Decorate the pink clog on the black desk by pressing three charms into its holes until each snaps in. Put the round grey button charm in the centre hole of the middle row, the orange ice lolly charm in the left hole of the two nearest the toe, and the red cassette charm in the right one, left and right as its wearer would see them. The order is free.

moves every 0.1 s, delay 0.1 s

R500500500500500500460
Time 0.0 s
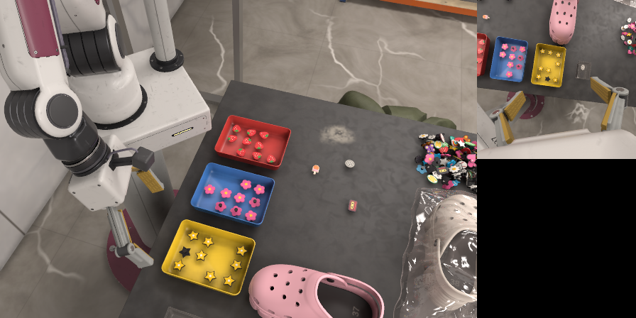C555 R460657327536592486501485401144

R505501503499496501460
R513503508496490503460
R523506515493481506500
R533509521489473508460
R540511525486466510460
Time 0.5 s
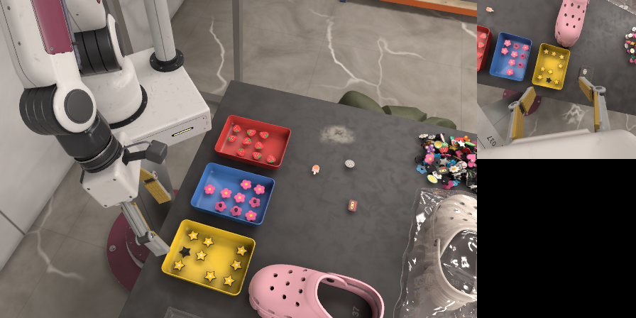C555 R464658329534593486514481403099

R544512527483462510460
R546512528482459510480
R546512528481458509500
R546511529481458508500
R546511529481458507500
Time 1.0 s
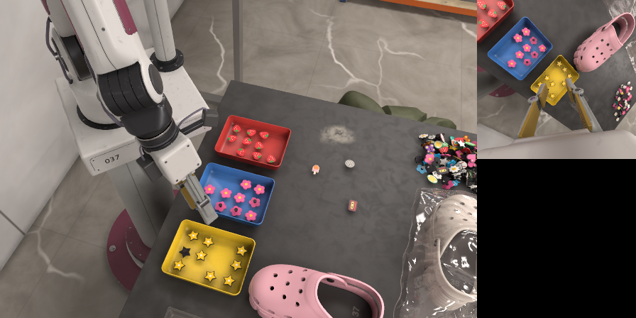C555 R481663339528594481563467430044

R546512530481457506500
R546512530480457506500
R545512531480457505500
R546511531480458505500
R546511532479458505500
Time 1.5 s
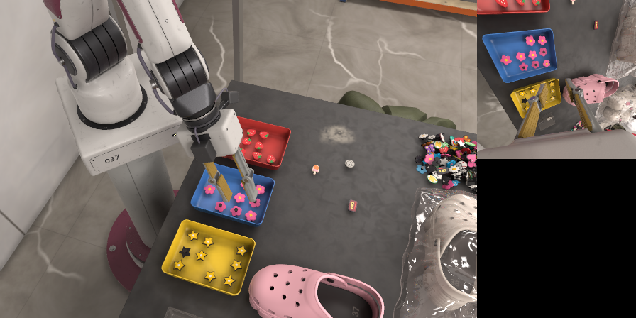C555 R499669350533591473592463486044

R548511533479458505500
R549511535478458504500
R549513536478458504500
R550516538478458502500
R552518540478458501500
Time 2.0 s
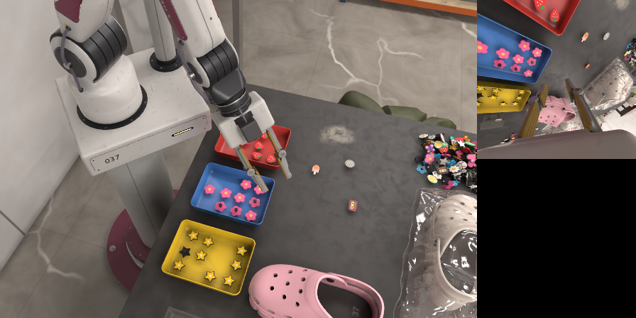C555 R517674363543585469585475547044

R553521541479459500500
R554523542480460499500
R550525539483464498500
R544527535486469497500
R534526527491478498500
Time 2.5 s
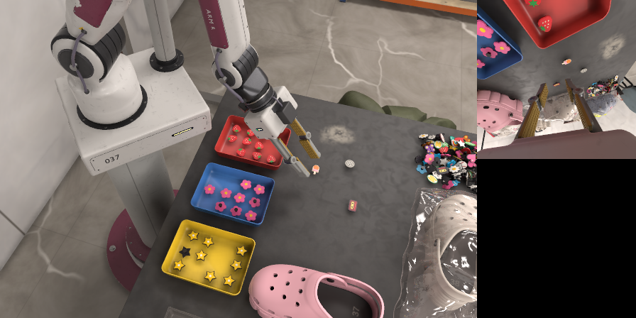C555 R537683378558577473548495588044

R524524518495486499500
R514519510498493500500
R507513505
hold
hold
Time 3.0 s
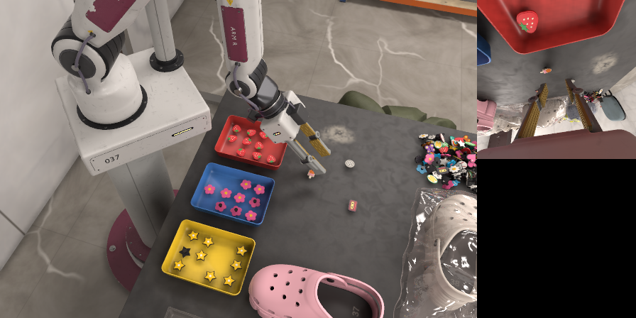C555 R545690384563575478533501594044

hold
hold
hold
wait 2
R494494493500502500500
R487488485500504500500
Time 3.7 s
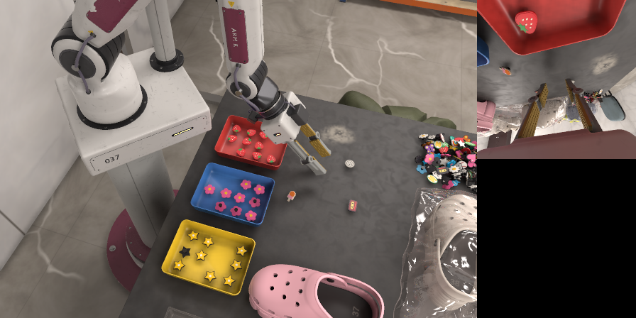C555 R546691384563575478533500594044

R476484472501507500500
R467484463501510501500
R463491457502512502500
R464500459502512504500
R473511469502510504500
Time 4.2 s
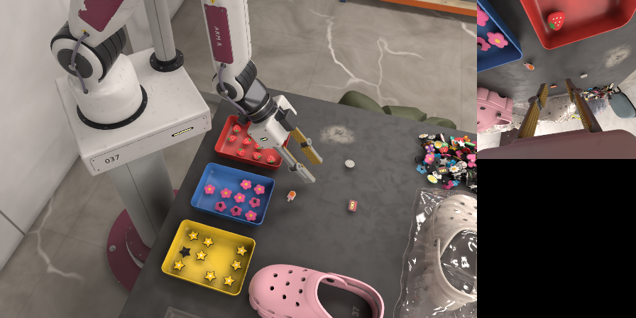C555 R537686374560575473542499591044

R483516481501506504500
R492515491
R497510496500502502500
hold
hold
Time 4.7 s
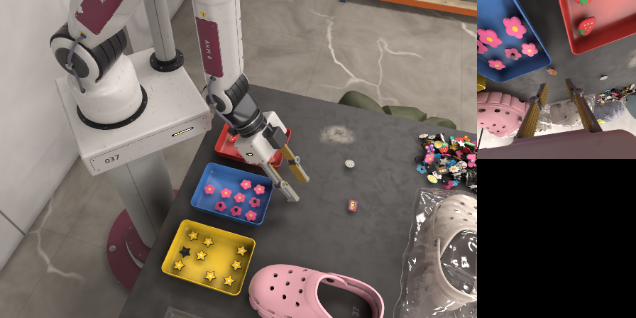C555 R529690366554578470549500587044

R500501500
hold
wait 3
R501499500500506500481
R502497500500514500500
R503495500500521499500
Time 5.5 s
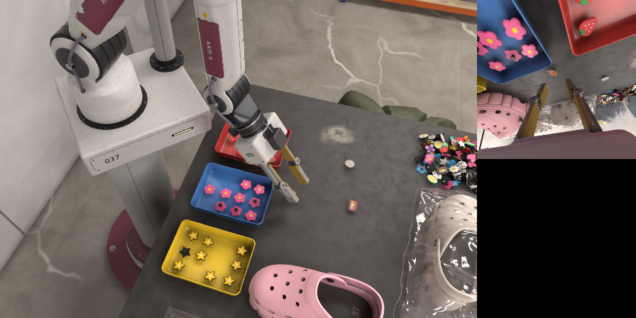C555 R529691366553579469551500586044

R503494500501526499500
R502495501503529498500
R500496502505531498500
R499496503506532497500
R498498504508534496500
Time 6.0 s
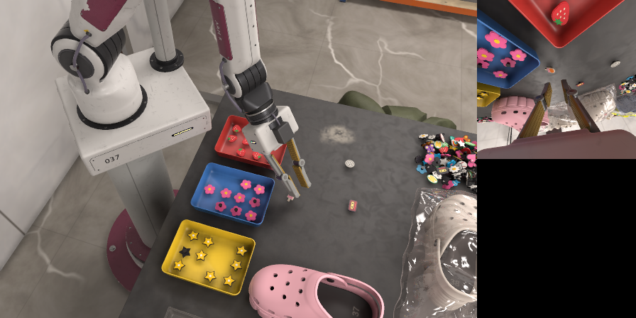C555 R530689366542579455576497565025

R497500504510536495500
R496502503512538494500
R495503502513540493500
R495504501515542493500
R495505501516543492500
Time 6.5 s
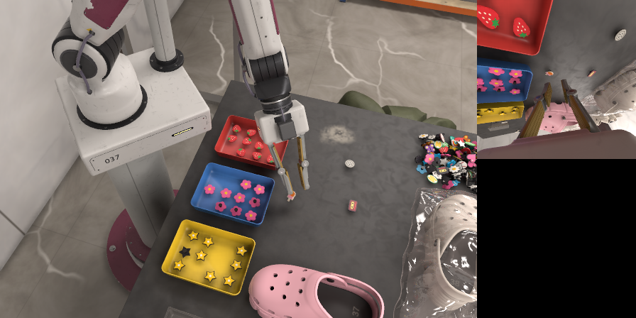C555 R529689367524583449597485520025

R495506500517543491500
R495506501518543490500
R495506500518542491500
R496506500517538491500
R497507500514532493500
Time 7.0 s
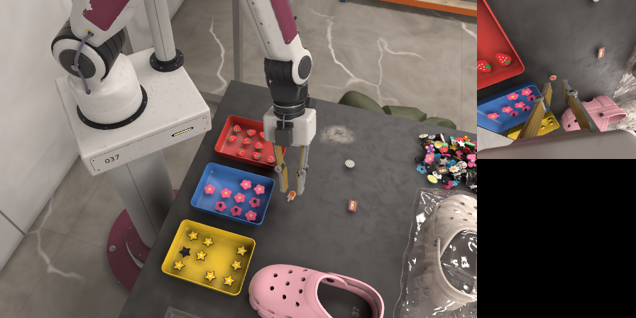C555 R527691367507592460588476460025

R497508499510524495500
R498510498506516498500
R498508498
R499506498
R499503498501501500500
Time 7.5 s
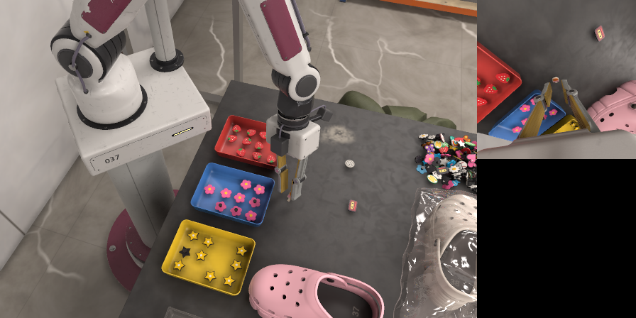C555 R526694366502596472569478431025

hold
hold
hold
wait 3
R500503500
R500506499
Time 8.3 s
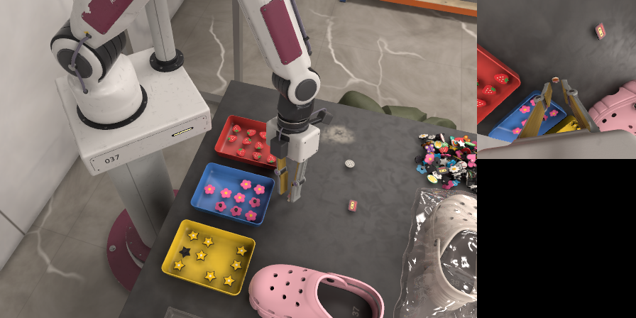C555 R526695366502596472569478431025

R500508498
R500508497
hold
R500504498
hold
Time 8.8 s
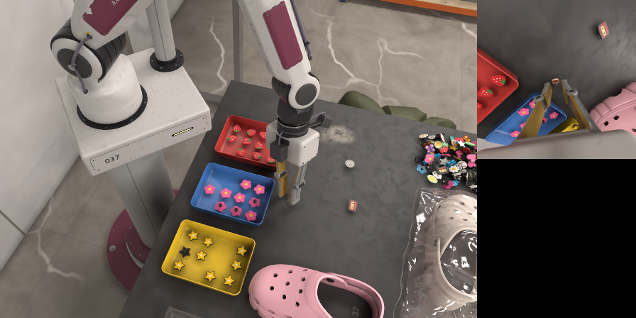C555 R526697365502596472569479431025

hold
R500500500
R500500500500501500475
hold
hold
hold
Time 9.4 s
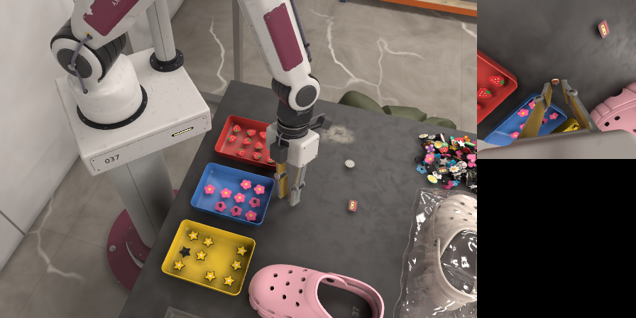C555 R526698365502596472568478430025

hold
hold
hold
hold
R500493499496493501500
R499487496493486502500
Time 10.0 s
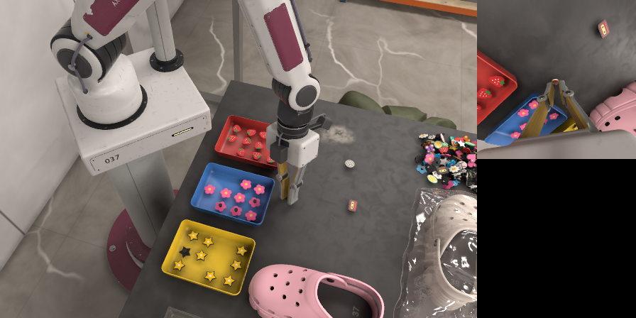C555 R526698365502596472568478430013

R497480489487477504500
R496476482483471506500
R495476477480467508500
R495478474479465509500
R495481473480465509500
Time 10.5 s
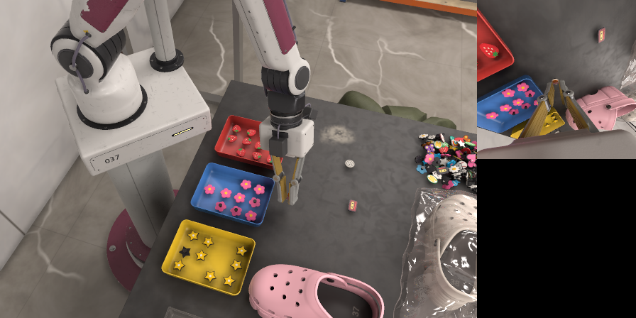C555 R524690359507590456589474461013

R494483474481466509500
R494484474482467508500
R494485475483468506500
R494487475485470505500
R494488476487471504500
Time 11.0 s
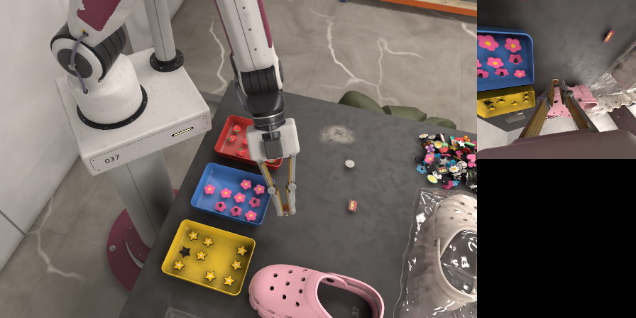C555 R521683349521578442598481510013

R494488476489473502500
R493489476491475500500
R493490476492476499500
R493490475493477498500
R492490475494479497500
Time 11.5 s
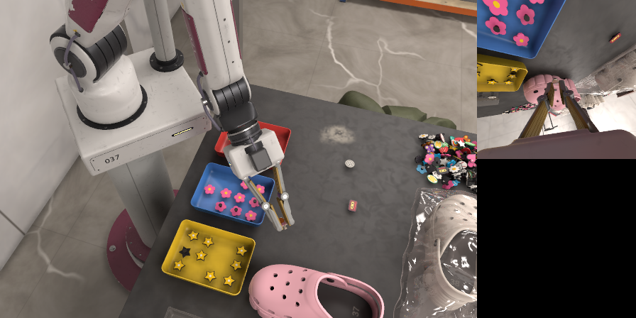C555 R519679339540571442588487545013

R492490474496480495500
R491491474497481494500
R491491473497481493500
R491491473497481493500
R491491471497481493500
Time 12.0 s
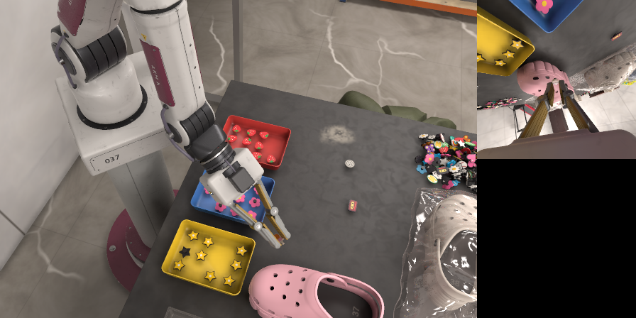C555 R515675328559564451572485568013

R491491470497481492500
R490492470497481492500
R490492469496480492500
R490493466495478493500
R489496464494477495500
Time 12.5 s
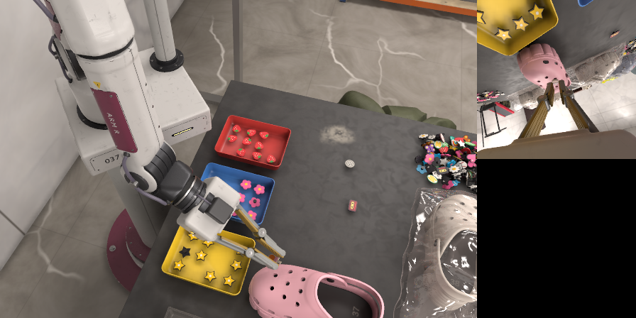C555 R512672316576555466551482584013

R491501468495482497500
R495507476496489498500
R499509486498495499500
R501508493
R501505498
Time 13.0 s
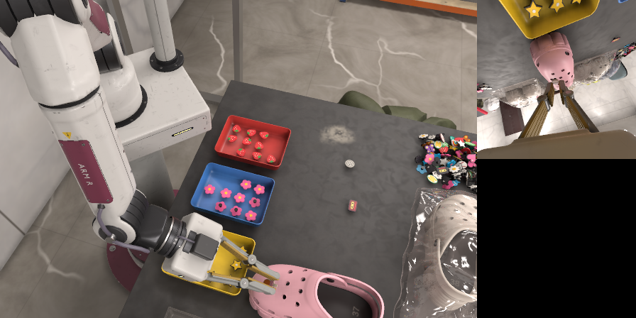C555 R509673306584550478533485593013

R501503499
hold
hold
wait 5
R500502501
R499503502
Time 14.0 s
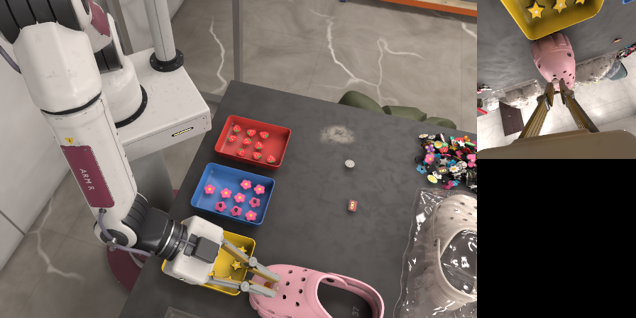C555 R510674305584550478533486593015

R500505502
R500505501
R501505500
R501504500
R502505500
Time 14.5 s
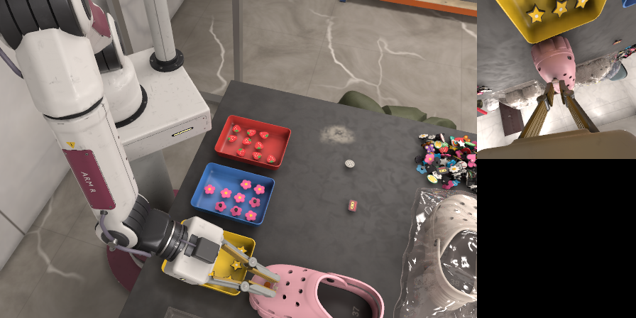C555 R510676306584550478533486593015

R502505500
hold
R501503500
hold
hold
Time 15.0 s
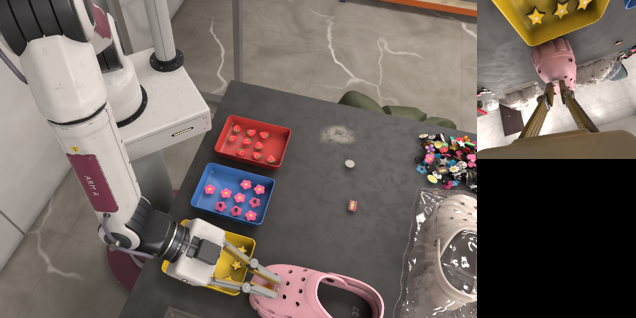C555 R510677306584550478533486593015

R500503500
R500505500
R501507500
R501509501
R501510501
R502511501
